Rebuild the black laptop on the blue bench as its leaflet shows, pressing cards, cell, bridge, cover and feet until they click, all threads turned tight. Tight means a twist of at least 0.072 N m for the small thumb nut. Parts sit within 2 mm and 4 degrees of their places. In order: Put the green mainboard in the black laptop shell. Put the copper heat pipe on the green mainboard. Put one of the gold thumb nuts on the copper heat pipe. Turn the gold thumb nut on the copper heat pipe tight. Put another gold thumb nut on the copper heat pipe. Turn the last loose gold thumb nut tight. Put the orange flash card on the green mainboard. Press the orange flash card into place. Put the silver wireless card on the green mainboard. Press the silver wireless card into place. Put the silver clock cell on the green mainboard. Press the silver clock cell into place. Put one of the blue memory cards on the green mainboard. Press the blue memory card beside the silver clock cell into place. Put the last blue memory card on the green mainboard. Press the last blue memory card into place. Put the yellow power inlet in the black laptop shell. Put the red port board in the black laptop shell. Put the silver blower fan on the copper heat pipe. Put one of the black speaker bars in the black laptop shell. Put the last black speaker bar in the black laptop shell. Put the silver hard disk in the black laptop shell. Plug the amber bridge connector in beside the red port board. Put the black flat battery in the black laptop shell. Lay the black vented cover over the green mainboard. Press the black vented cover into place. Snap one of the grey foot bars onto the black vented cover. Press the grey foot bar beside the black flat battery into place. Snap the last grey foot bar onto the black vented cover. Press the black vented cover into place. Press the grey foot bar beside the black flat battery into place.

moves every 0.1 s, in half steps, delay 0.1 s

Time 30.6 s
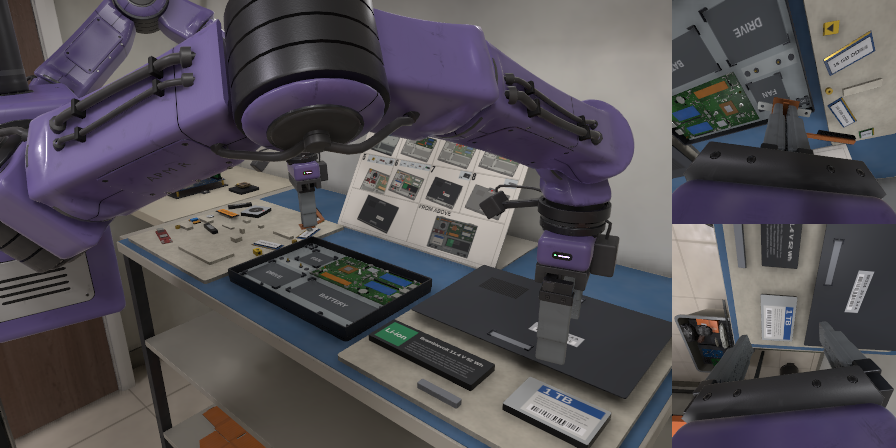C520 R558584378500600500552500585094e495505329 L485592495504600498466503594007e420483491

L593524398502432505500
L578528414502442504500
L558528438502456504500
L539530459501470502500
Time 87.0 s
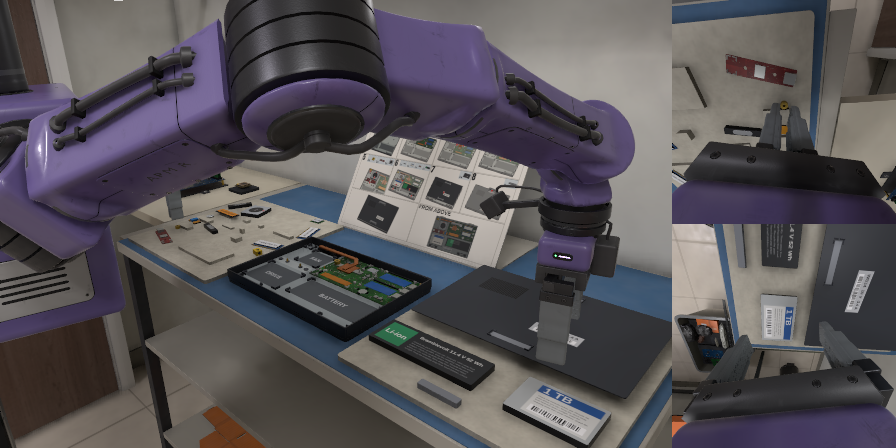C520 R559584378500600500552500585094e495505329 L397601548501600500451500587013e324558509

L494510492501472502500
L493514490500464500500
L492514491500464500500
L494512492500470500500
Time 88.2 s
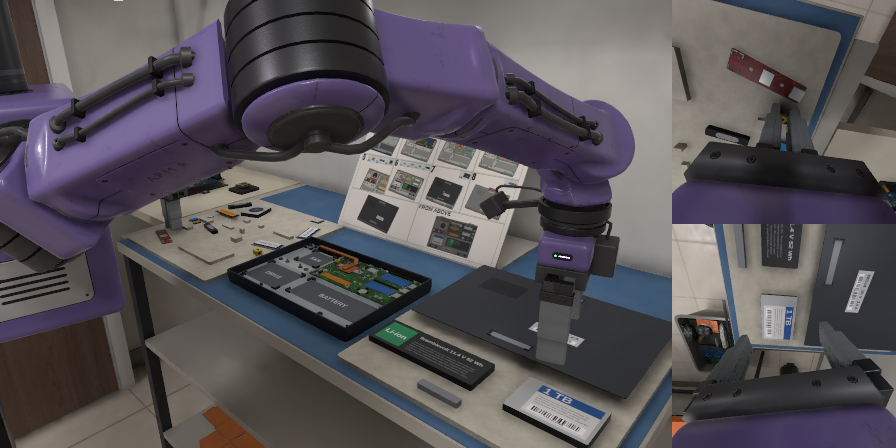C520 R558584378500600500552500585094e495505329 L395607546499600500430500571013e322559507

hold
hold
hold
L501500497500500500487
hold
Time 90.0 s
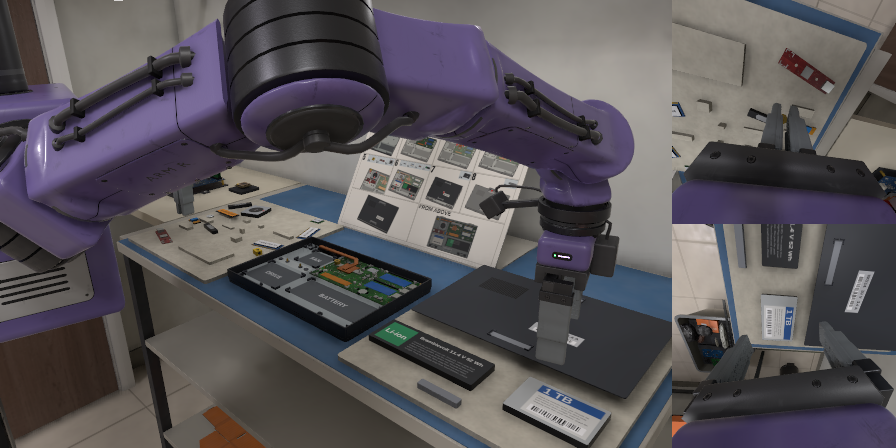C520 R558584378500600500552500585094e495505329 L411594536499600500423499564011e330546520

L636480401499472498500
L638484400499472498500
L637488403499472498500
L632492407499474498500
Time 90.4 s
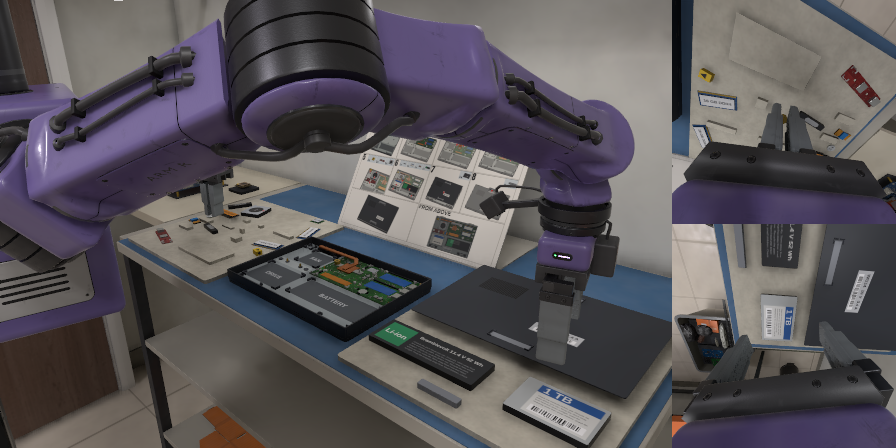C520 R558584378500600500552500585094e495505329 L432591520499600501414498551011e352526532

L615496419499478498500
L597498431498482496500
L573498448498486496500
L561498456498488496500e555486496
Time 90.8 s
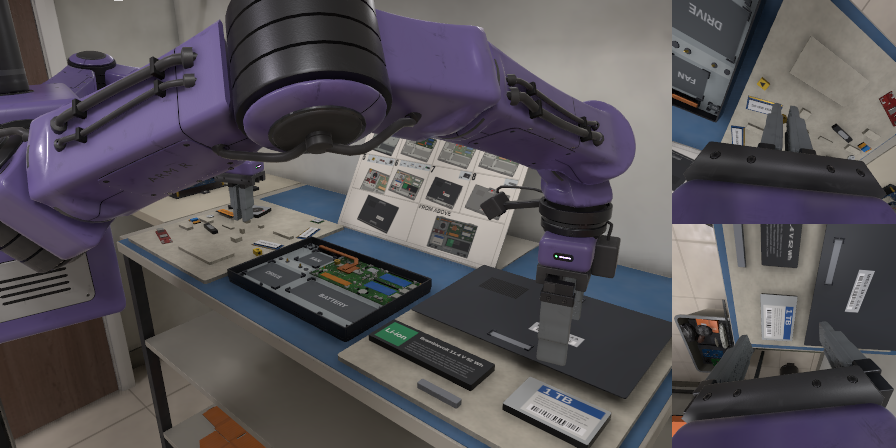C520 R559584378500600500552500585094e495505329 L447591510499600500409498542011e371515534

L566500456499486498500
L581502445499484498500
L604504428500480500500
L622504414500476500500e622482460
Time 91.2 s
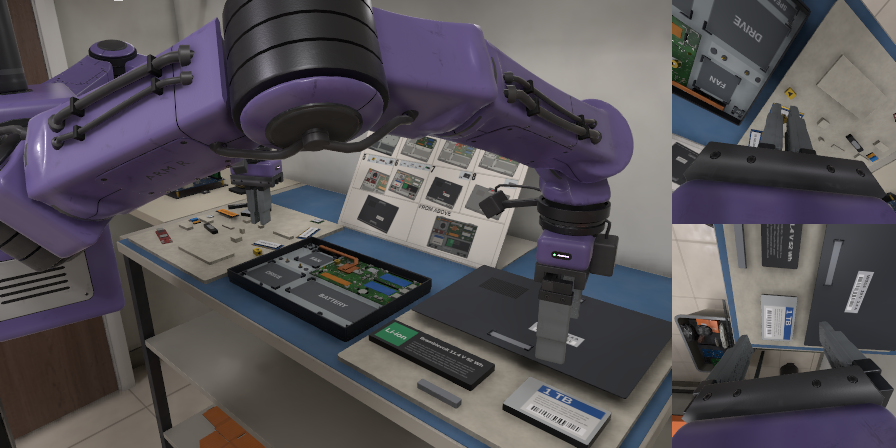C520 R558584378500600500552500585094e495505329 L459591501499600500406499534011e389508530

L633508405499474498500e632492447
L638510402499472498500e628502438
L640514401499472498500e625510428
L638518402499472498500e618520420
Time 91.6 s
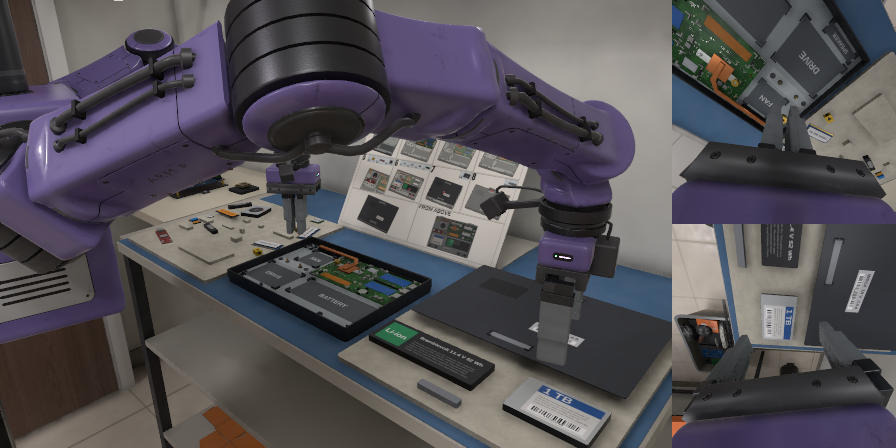C520 R559584378500600500552500585094e495505329 L480592486498600500402498519011e413507519

L632524407499474498500e604528419
L618526416500476496500e587534425
L596530434500480496500e563534440
L569532452501486497500e542534457
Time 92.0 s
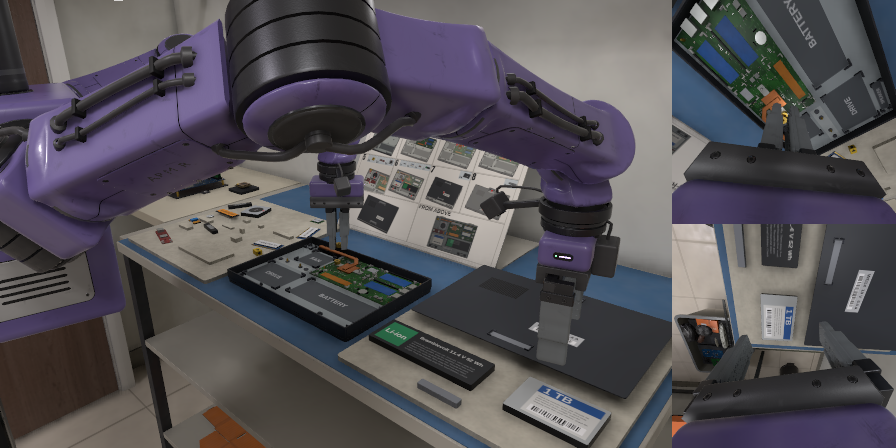C520 R559584378500600500552500585094e495505329 L499595473499600500400499506011e430511504

L544534472499492498500
L524534485
L513526494
hold
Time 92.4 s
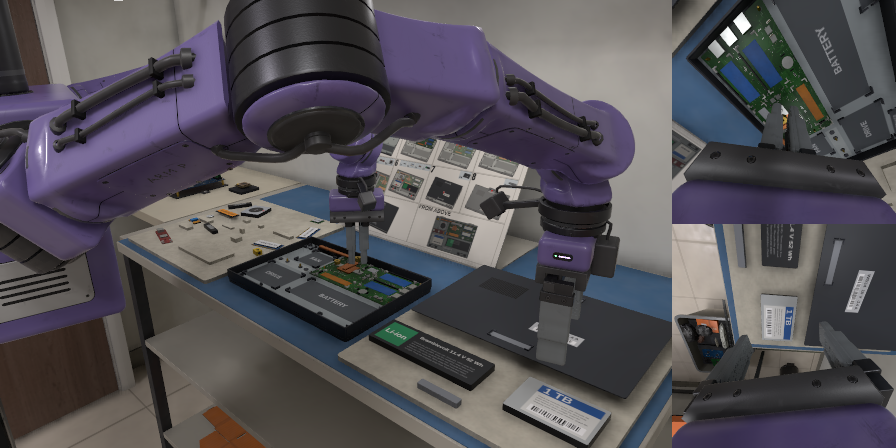C520 R559584378500600500552500585094e495505329 L504600469499600499400499502011e435516499

hold
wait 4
L504504500
hold
hold
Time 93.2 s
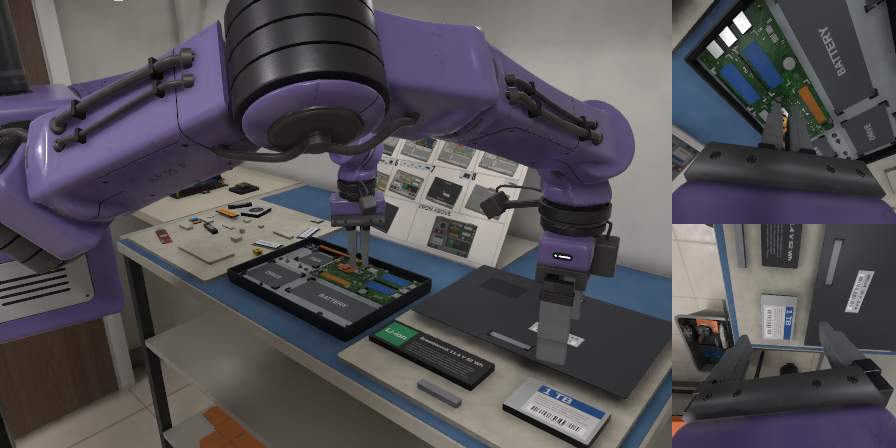C520 R558584378500600500552500585094e495505329 L505601469500600499400500502011e435516499

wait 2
L504504498502492499500
L504508500502482499500
L504512500502470499500
L506514499500460500500
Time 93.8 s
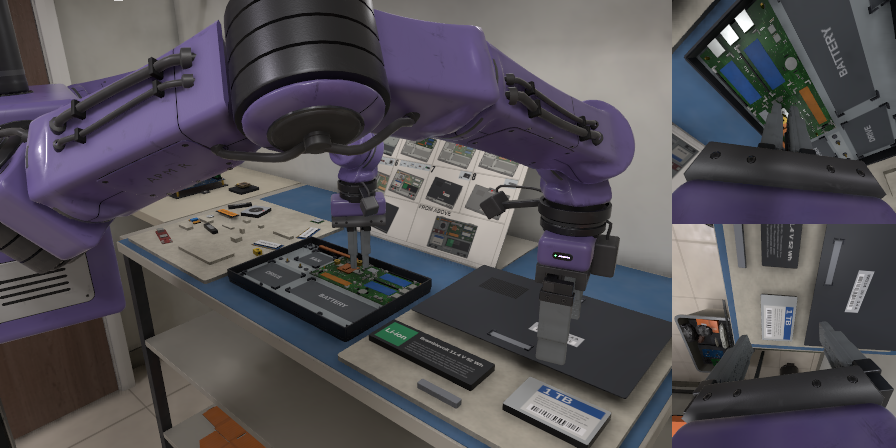C520 R558584378500600500552500585094e495505329 L505601469500600500400500499011e435516498

L505514498500464500500e495498509
L505514498500472500500e496502511
L504514498
L502514499502498499500
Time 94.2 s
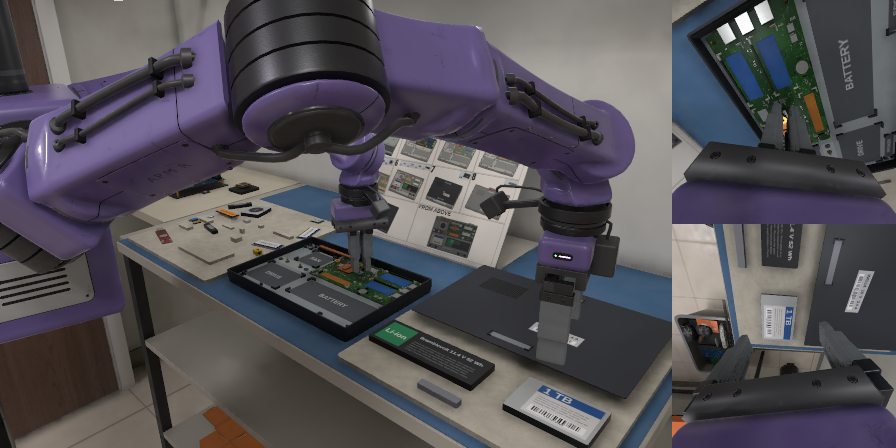C520 R559584378500600500552500585094e495505329 L506603469500600500402500479011e436516497

L500512500500528500500
L497510499500562500500e487514530
L497506499500586500500e484522538
L496504500500598500500
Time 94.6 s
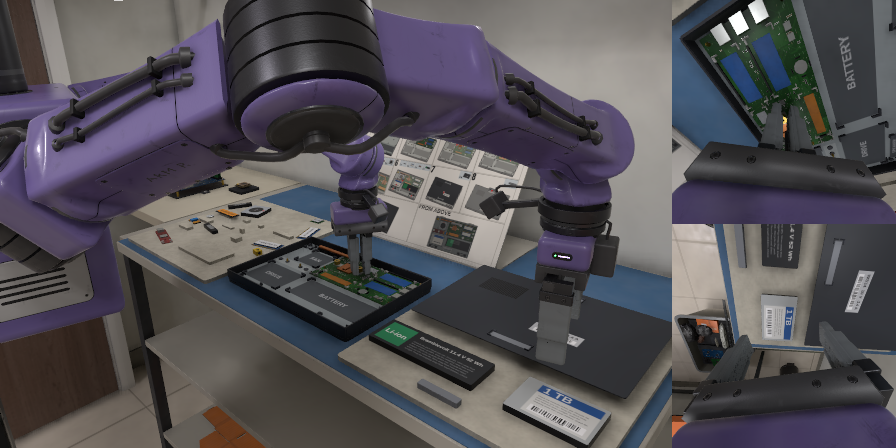C520 R558584378500600500552500585094e495505329 L505604469500600500401500489011e436517497

L494504501500602500500
L495504502500604500500e481520537
L495504502500604500500
L495504504500604500500e481526537
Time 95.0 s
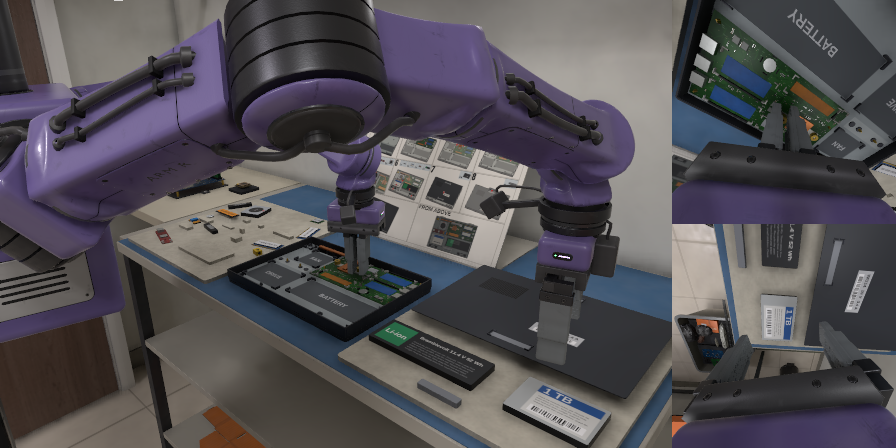C520 R558584378500600500552500585094e495505329 L504604469500600500409500542011e435520501

L498504505500604500500
L498504505500604500500e480530535
L499504507500604500500
L499504507500604500500
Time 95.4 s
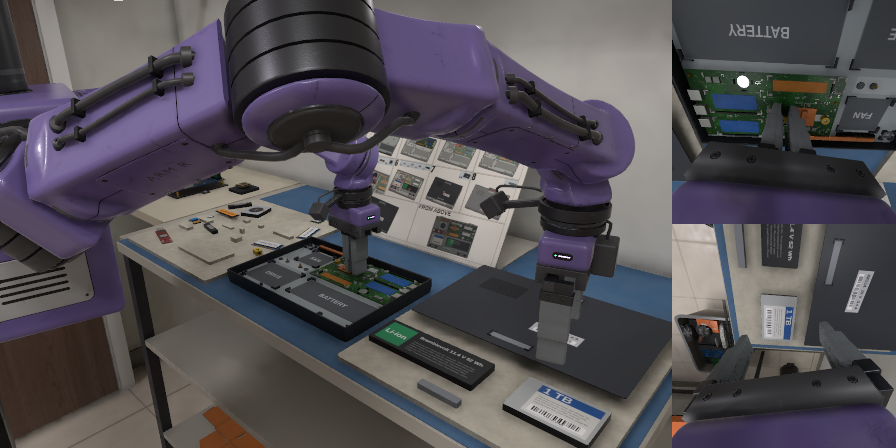C520 R558584378500600500552500585094e495505329 L503605470501600500453500588011e433525505

L501504506500604500500e483524527
L501504508500604500500e483530527
L503504507500604500500e484528524
L505504507500604500500e483530525
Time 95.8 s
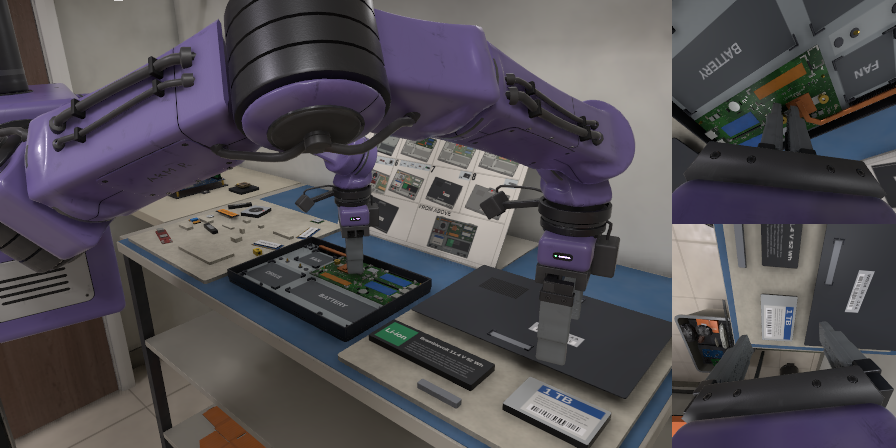C520 R558584378500600500552500585094e495505329 L503605472500600500509500600011e432529507

L505504507502602499500e484524522
L507504506502602499500e483528521
L507504506500602500500e488524516
L509504505500604500500e486528517
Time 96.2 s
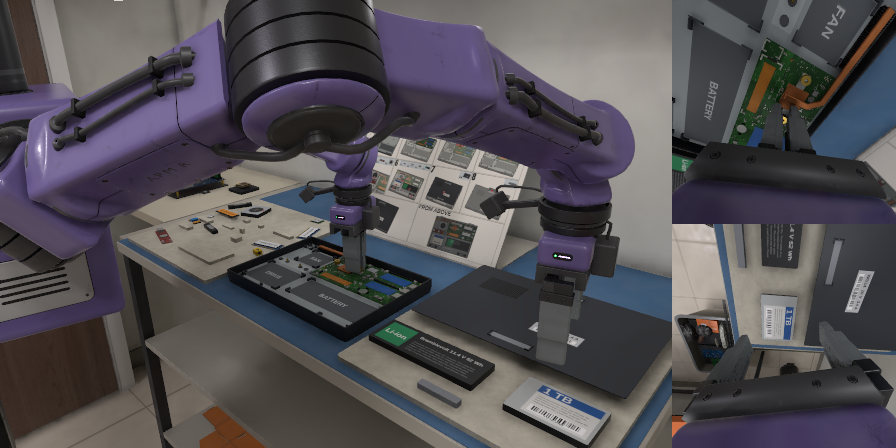C520 R558584378500600500552500585094e495505329 L503605473500600500555500584011e431532507

Re498486510 L510504502500604500500e487524515
L510504502502604499500e487524515
L512504501502602499500e490522511
L511504500500602500500e488520512
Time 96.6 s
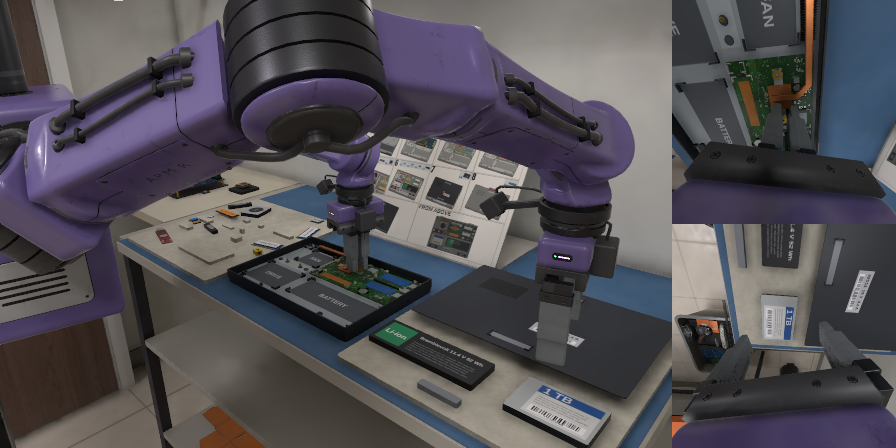C520 R558584378500600500552500585094e495505329 L504605474500600499594500534011e431537507

L511504500500604500500e491524508
L510504498500604500500e491524508
L510504498500604500500e489522509
L509504496500602500500e491520508
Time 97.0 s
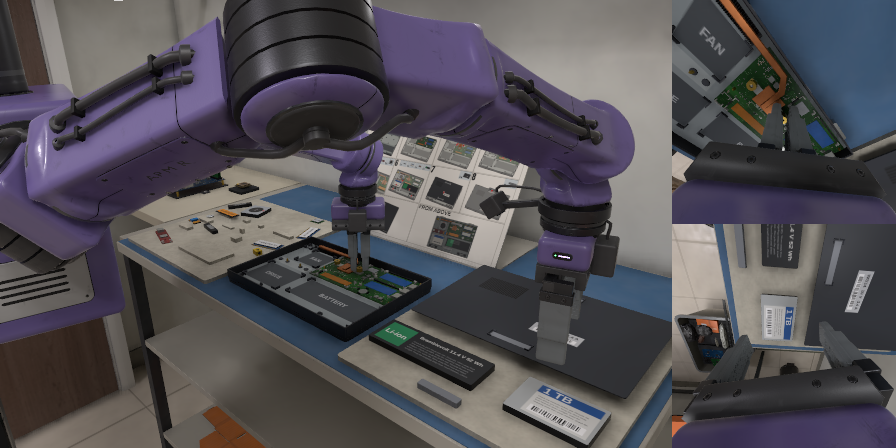C520 R558584378500600500552500585094e495505329 L505605474500600500597500478011e432540506

L509504496500602500500e491520508
L508504494500602500500e489518509
L508504492499604498500e492522508
L508504492500604500500e490522507
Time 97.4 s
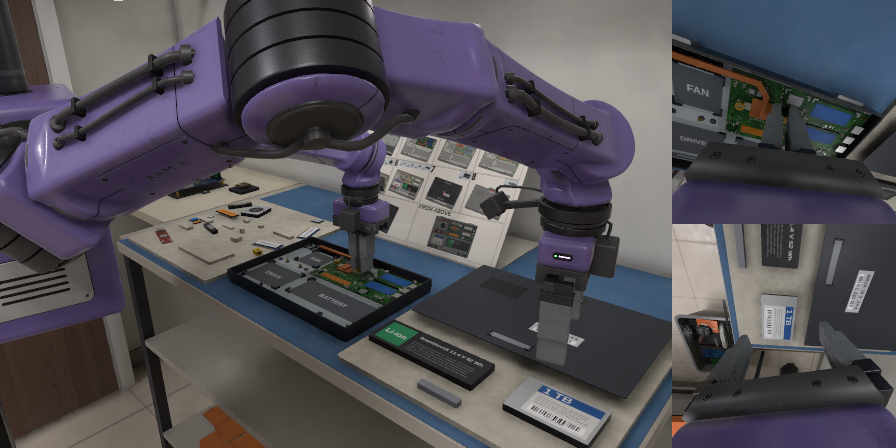C520 R558584378500600500552500585094e495505329 L506605473499600500571500429011e432543505

L507504490500604500500
L507504490500604500500
L505504491500604500500e489520509
L504504489500604500500e487522510
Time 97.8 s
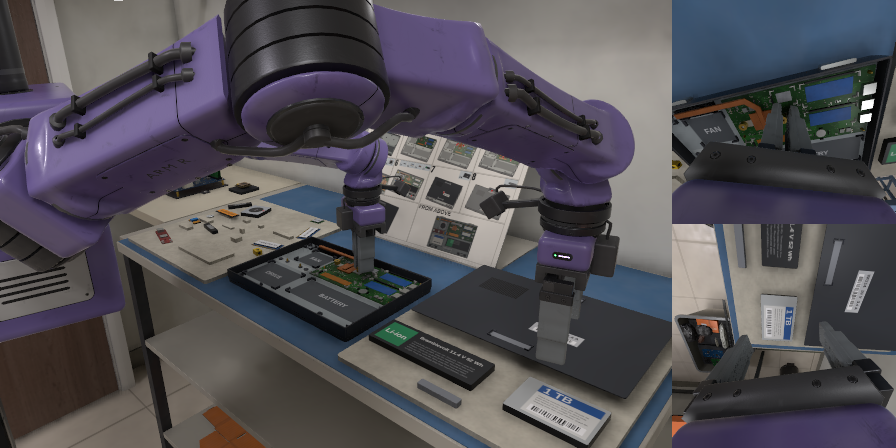C520 R558584378500600500552500585094e495505329 L507605472499600500521500402011e433545503

L502504490500602500500e484520514
L500504491500598500500e486518513
L501504493500572500500
hold
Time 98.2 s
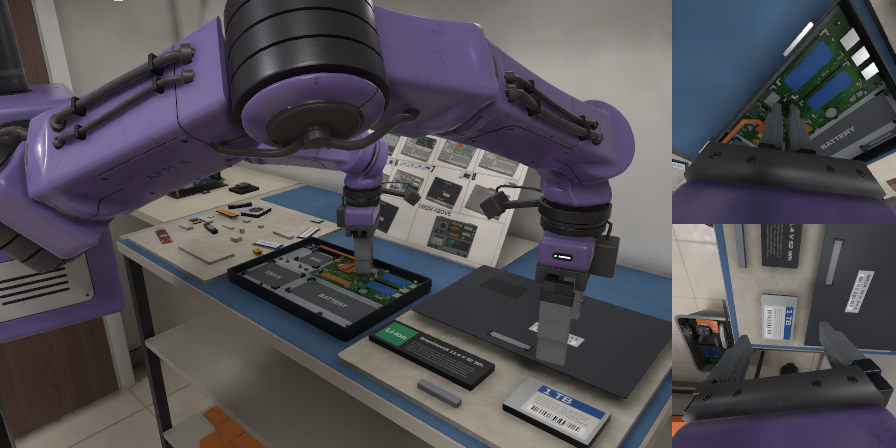C520 R558584378500600500552500585094e495505329 L507605471500600501466500406011e432548503

hold
hold
hold
hold
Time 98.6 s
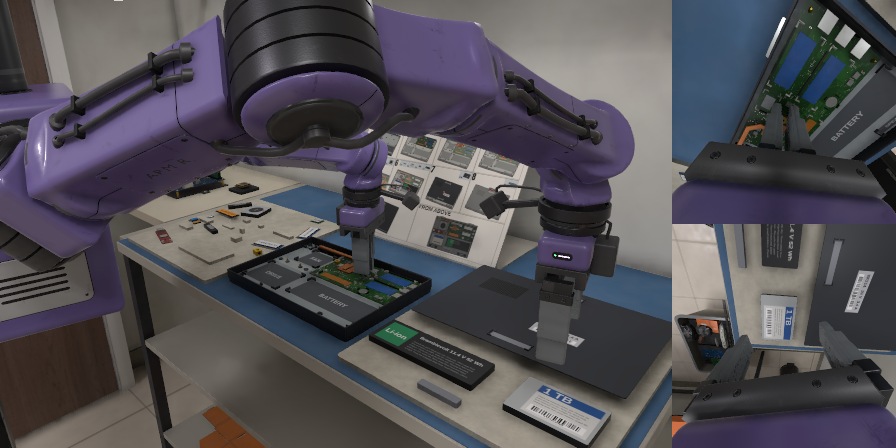C520 R558584378500600500552500585094e495505329 L507605470500600501455500411011e432548503

L502504499500500500510
L502504499500500500506
hold
hold
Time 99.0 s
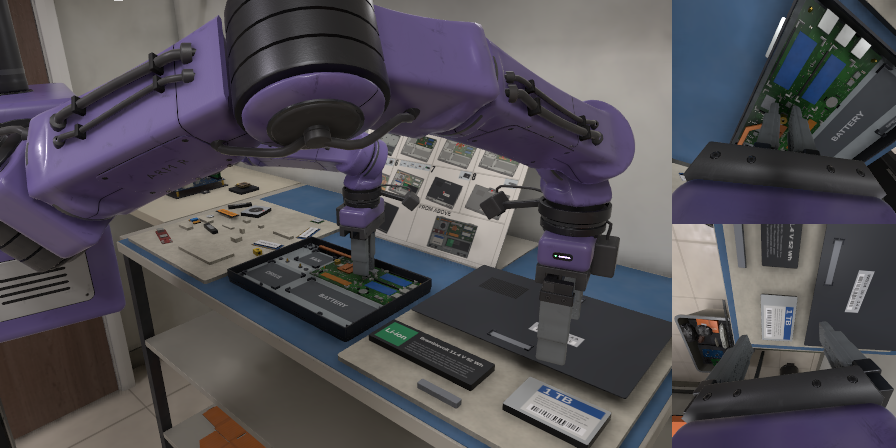C520 R559584378500600500552500585094e495505329 L507605471500600500455500411017e432548503

L498502501
L491504504
L489506505500476500500
L491506504500430500500e482496528
L496504502500388500500e484490524
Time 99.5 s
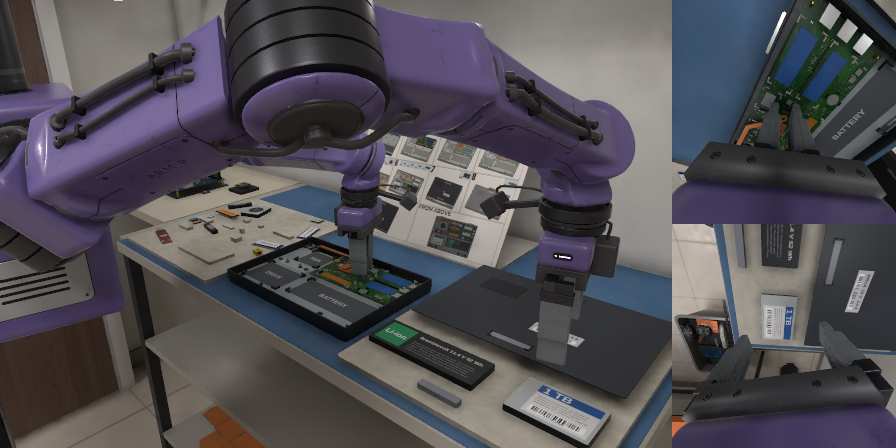C520 R559584378500600500552500585094e495505329 L505605471500600501460500408017e431548505

L499502498498362501500
L502502499500354500500e491480519
L504502498500350500500
L504502498500350500500e489474520
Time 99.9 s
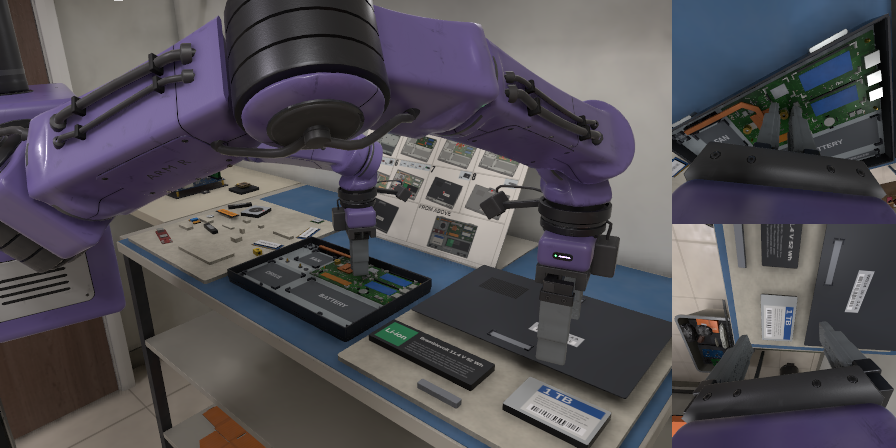C520 R559584378500600500552500585094e495505329 L505605471500600500531500405017e431545505

L504502498500348500500
L502502499500348500500e492478517
L502502499500348500500
L502502499500348500500e488476518
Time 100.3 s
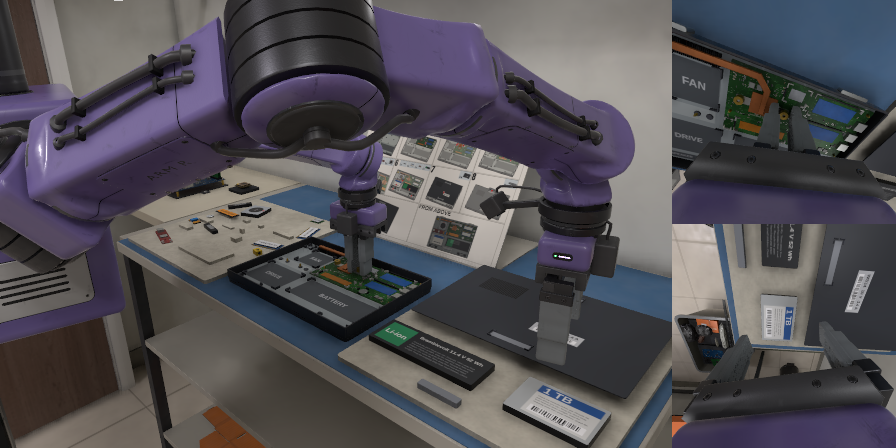C520 R559584378500600500552500585094e495505329 L505605471500600500587500450017e432541506

L502502499500348500500
L502502499498348501500e493474514
L504500498500350500500
L504502498500350500500e490472513
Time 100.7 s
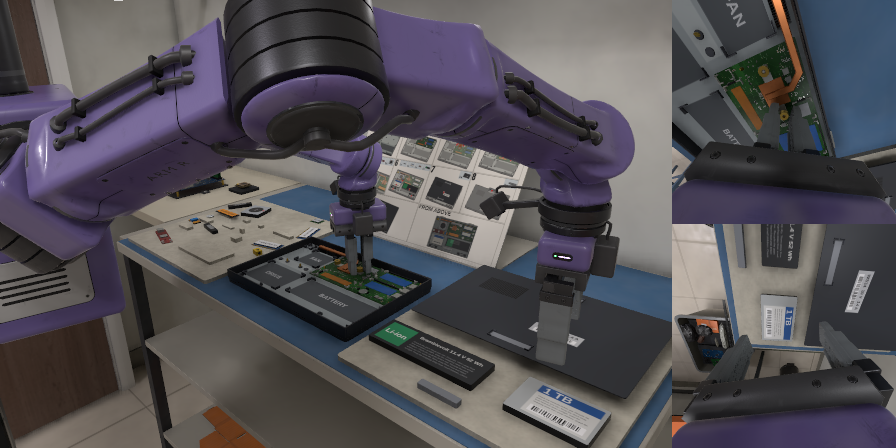C520 R559584378500600500552500585094e495504329 L505605471500600500591500540017e432535506

L504502498500350500500
L502504499500348500500e493470510
L502500499498348501500e495470509
L502502499498348501500
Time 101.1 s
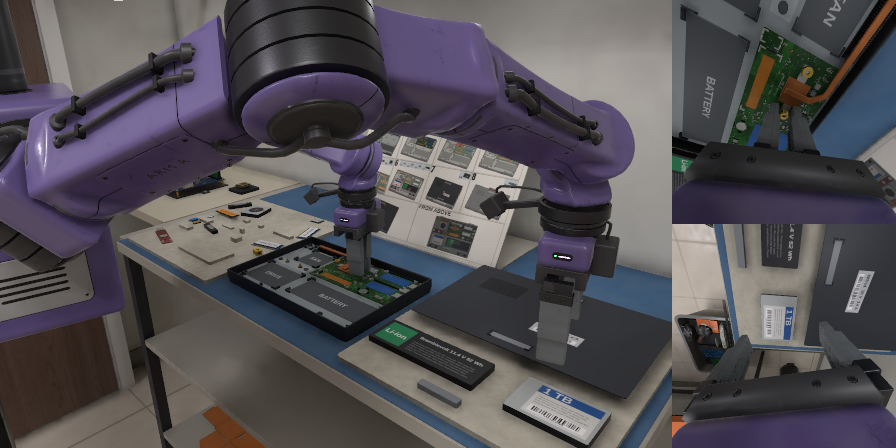C520 R559584378500600500552500585094e495505329 L505605471501600500532500595017e433530505

L502500499500348500500e491468508
L502502499500348500500
L502502499500348500500e495470504
L502502499500348500500
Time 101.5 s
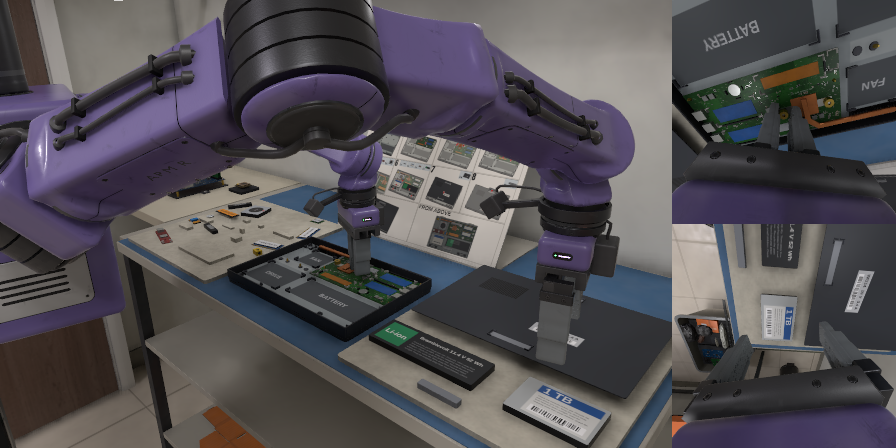C520 R558584378500600500552500585094e495505329 L505605471501600500451500587017e434525503

L502504499500348500500
L502502499500350500500e496460495
L502502499500350500500
L502502499500374500500e494472501
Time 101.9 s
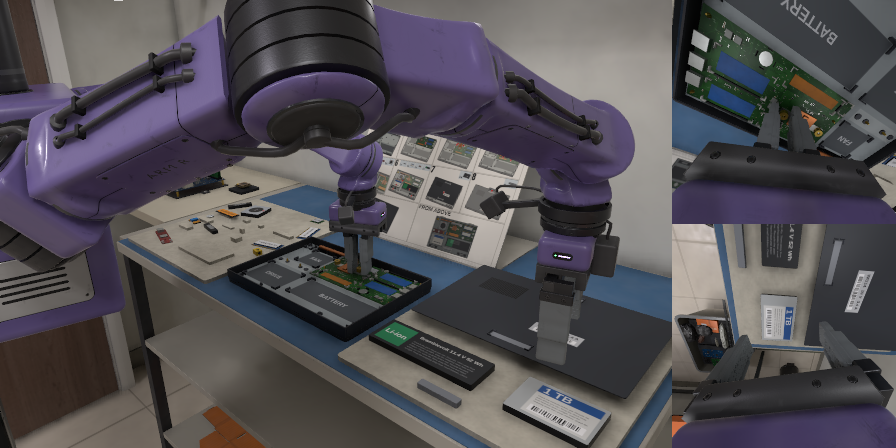C520 R558584378500600500552500585094e495505329 L505605471500600501403500523017e435519500

L504502498500418500500
hold
hold
L502502499
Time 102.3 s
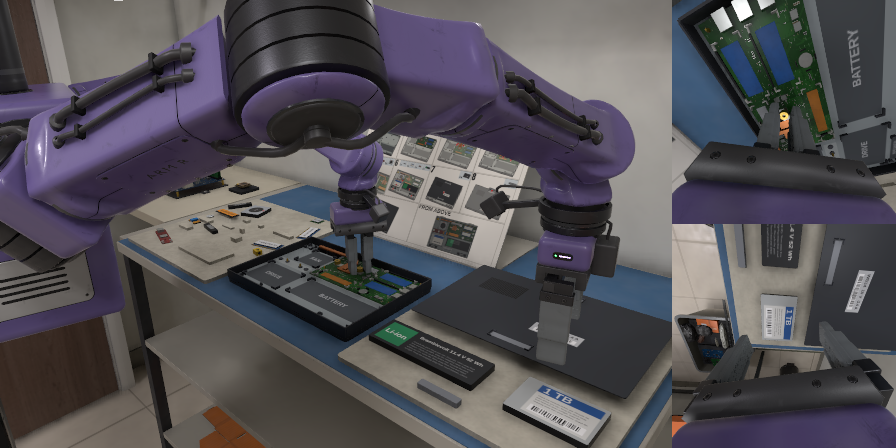C520 R558584378500600500552500585094e495504329 L505605471500600500403500477017e436517498

hold
L502502499500500500483
hold
hold
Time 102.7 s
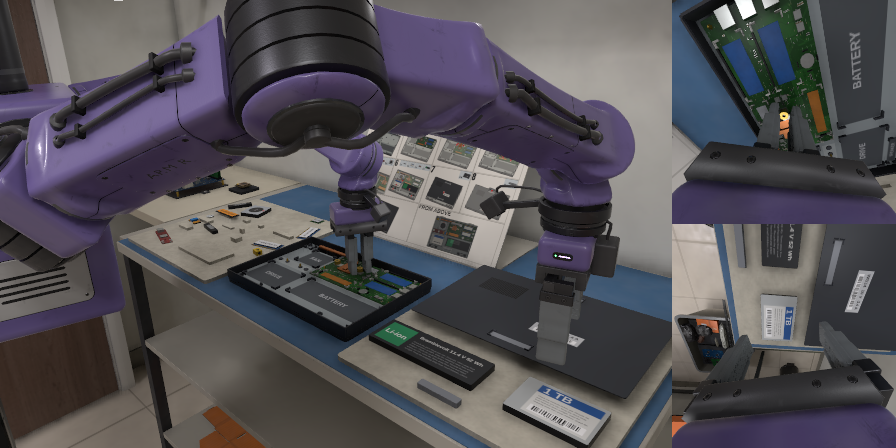C520 R558584378500600500552500585094e495505329 L505605471500600500403500477011e435517498

hold
L502502499500508500500
L502502499500546500500
L502502499500590500500e485518531
L504502498500626500500
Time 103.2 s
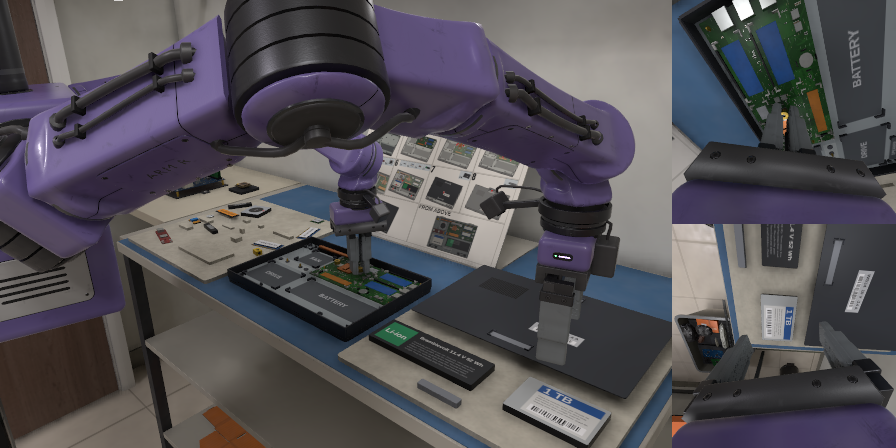C520 R559584378500600500552500585094e495505329 L505605471500600500401500488010e435518499

L504502498500644500500e482536538
L504502498500648500500
L502502499500650500500e483538536
L502502499500650500500
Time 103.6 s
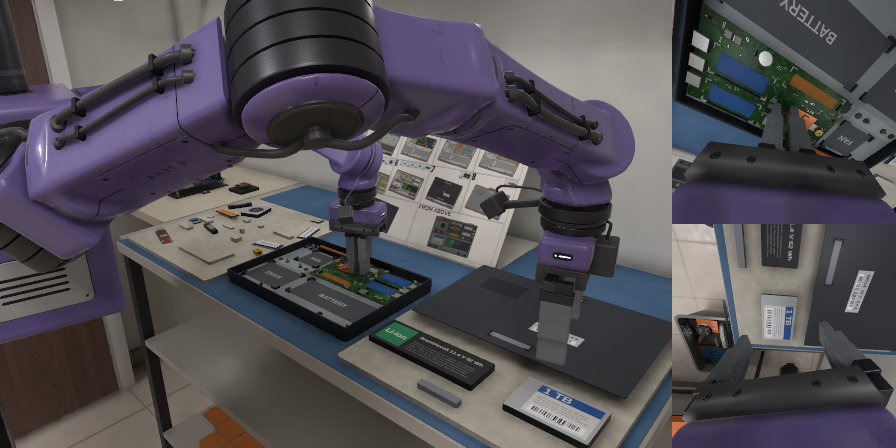C520 R559584378500600500552500585094e495505329 L505605471500600500420500561010e434523502

L502502499500652500500e483538531
L504502498500652500500
Re499490507 L502502499500652500500e483538527
L502502499502652499500
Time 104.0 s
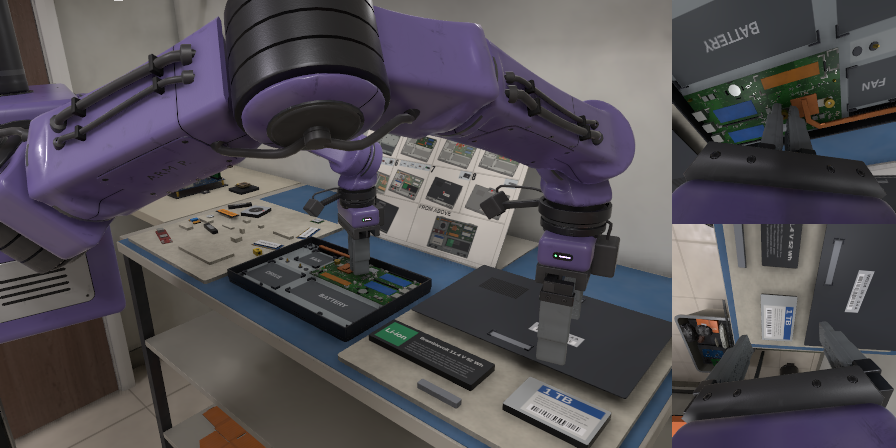C520 R559584378500600500552500585094e495505329 L505605471500600500481500598010e434528504

Re498492505 L502502499502652499500e483536525
L504502498500650500500
L502502499500650500500e485536520
L504502498500650500500
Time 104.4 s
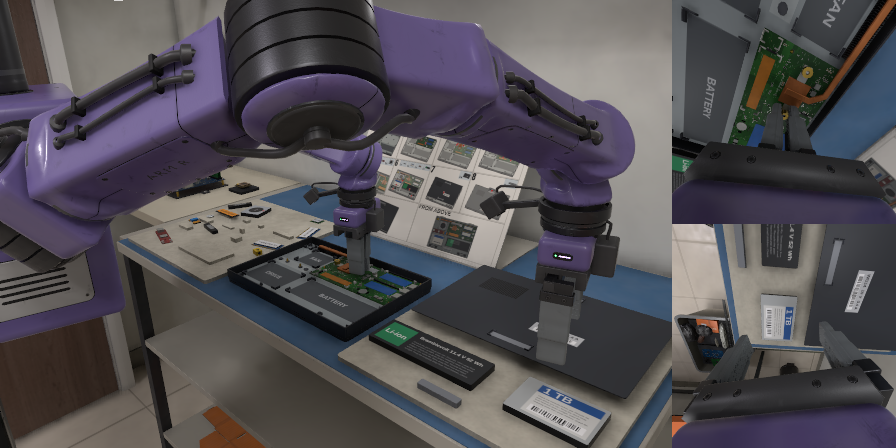C520 R558584378500600500552500585094e495505329 L505605471500600500568500573010e433534505

L502502499500652500500e484536518
L502502499500652500500
L502502499500652500500e482532519
L504502498500652500500
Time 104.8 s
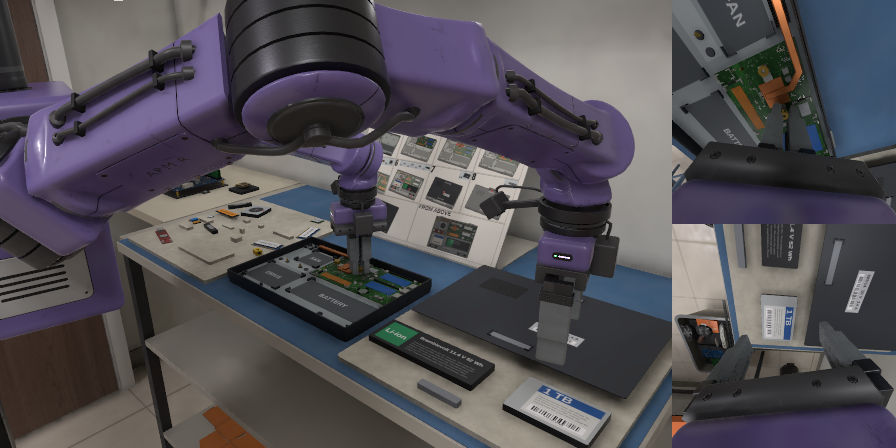C520 R558584378500600500552500585094e495505329 L505605471500600499600500510010e432538506

L502502499500652500500e483528516
L504502498499652498500
L502502499499652498500e483530516
L502502499500652500500e483534512
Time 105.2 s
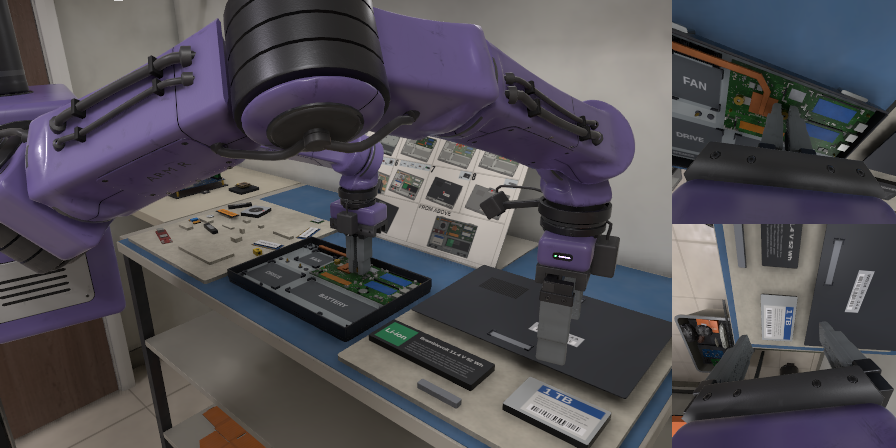C520 R558584378500600500552500585094e495505329 L505605471499600500574500433010e432542506

L502502499500650500500
L504502498500650500500e484532509
L504502498500644500500
L504502498500606500500
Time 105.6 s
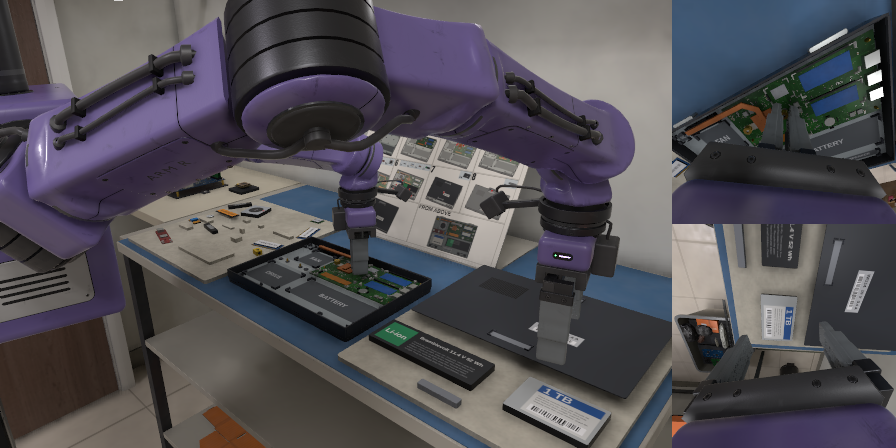C520 R559584378500600500552500585094e495505329 L505605471500600500490500400010e431548505

hold
L502502499500524500500
hold
hold
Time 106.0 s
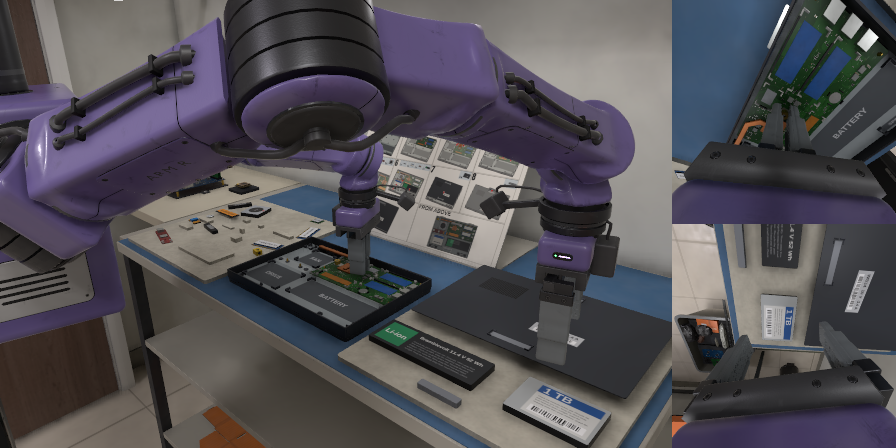C520 R558584378500600500552500585094e495505329 L505605471500600500456500410010e431548505

hold
L502502499500500500510
L502502499500500500506
hold
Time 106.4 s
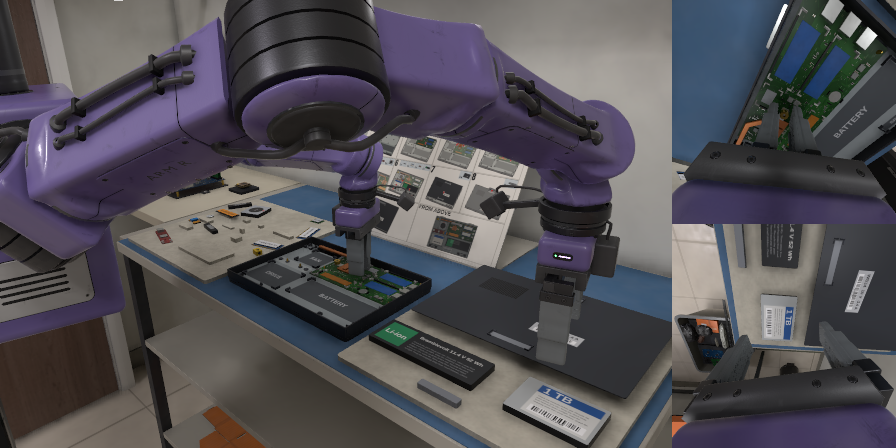C520 R559584378500600500552500585094e495505329 L505605472500600500455500411020e431548505

hold
L503502497500476500500
L503502497500430500500e491496515
L504502498500388500500
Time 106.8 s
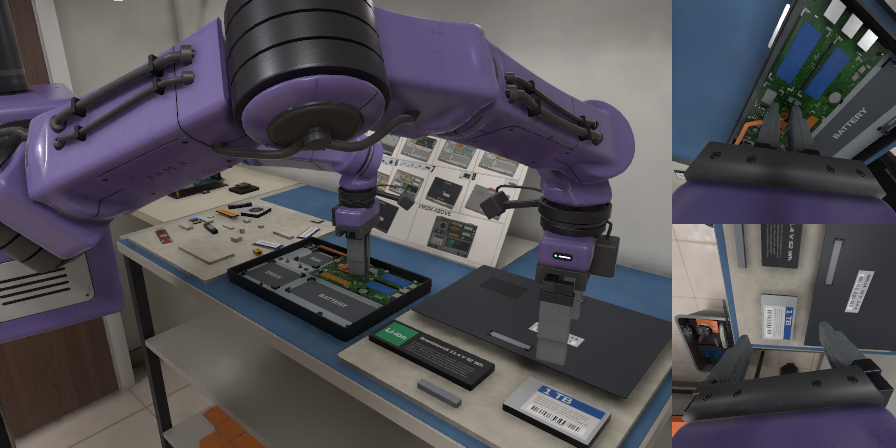C520 R559584378500600500552500585094e495505329 L505605471500600500466500406016e431548505

L502502499500362500500e491484519
L502502499500354500500
L501504497500350500500e491478519
L502502499500350500500
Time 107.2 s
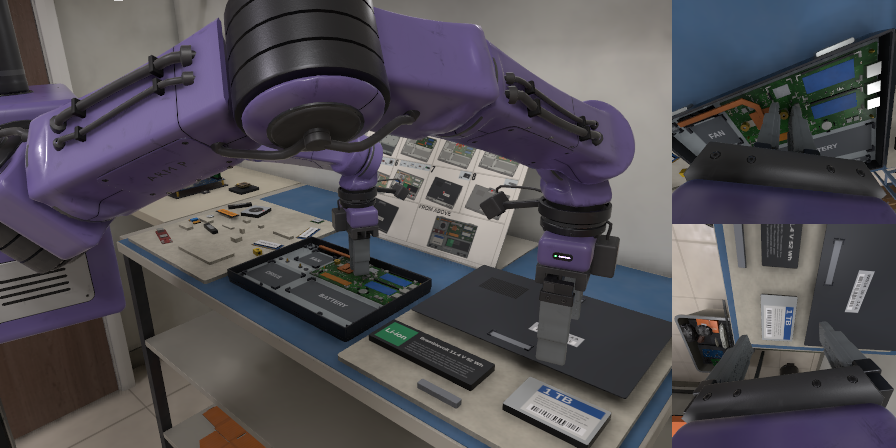C520 R559584378500600500552500585094e495505329 L505605471500600500531500405016e431546505

L502502499500348500500e492480517
L504502498500348500500
L502502499500348500500e492478517
L504502498500348500500
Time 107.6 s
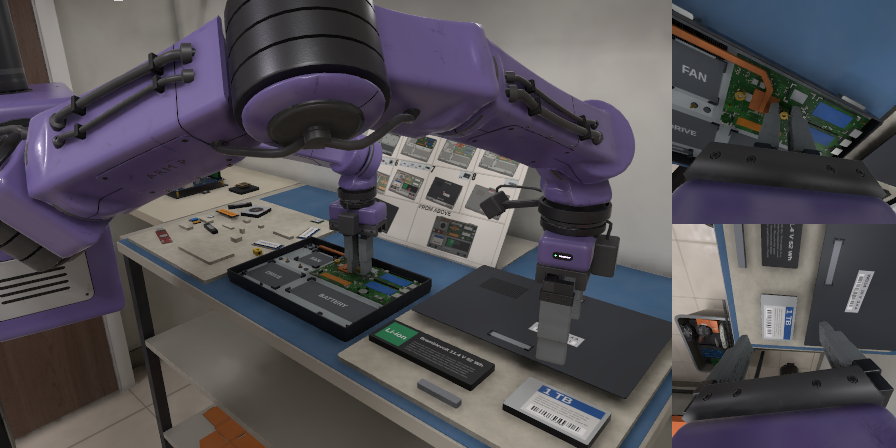C520 R558584378500600500552500585094e495505329 L505605471500600500595500469016e432540506

L502502499500348500500e490474517
L504502498498348501500
L502502499498350501500e491474515
L502502499498350501500
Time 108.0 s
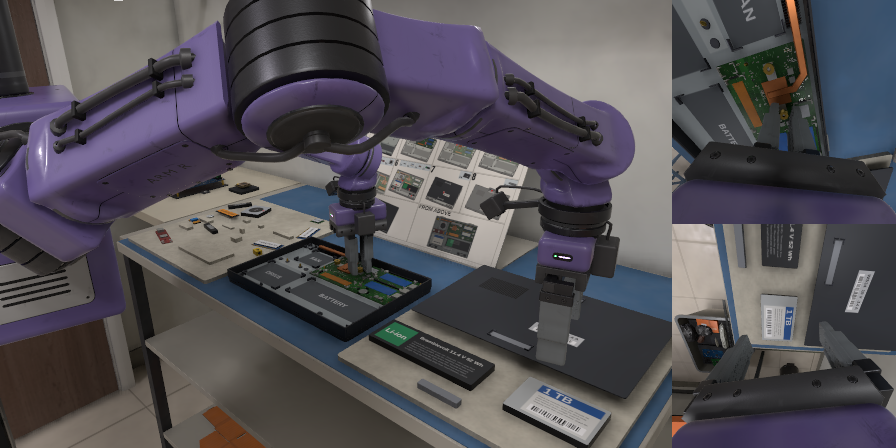C520 R558584378500600500552500585094e495505329 L505605471501600500587500550016e432536506

L502502499500348500500e494470511
L502502499501348502500
L503502497501348502500e492472508
L504502498500348500500
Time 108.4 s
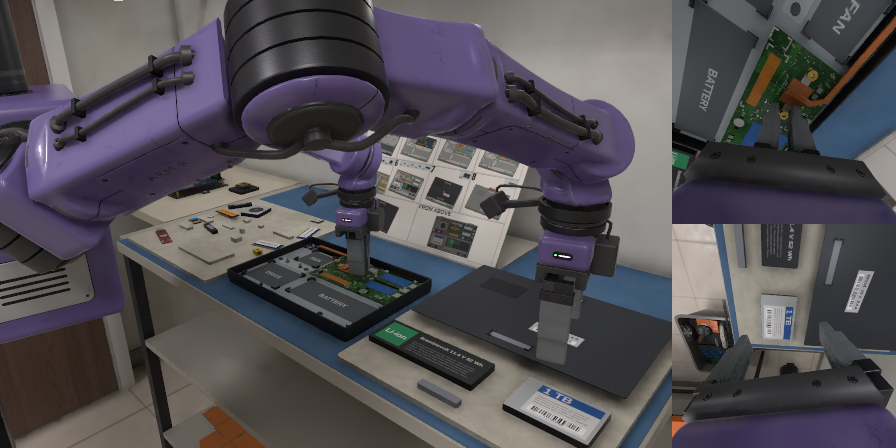C520 R559584378500600500552500585094e495505329 L505605471500600500522500598016e433530505

L502502499500348500500e492468508
L502502499500350500500
L502502499500350500500e492468506
L502502499500350500500
